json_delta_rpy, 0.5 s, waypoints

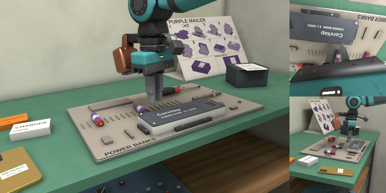R 481 138 921, 0 0 -100, -28 96 0, 17. Camera 25 431 1106, 82 -47 -32, -51 -86 -5

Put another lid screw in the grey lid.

{"arm": {"position": {"x": 18.4, "y": -214.5, "z": -0.1}, "rotation": {"roll": -0.1, "pitch": -0.1, "yaw": -16.3}}}
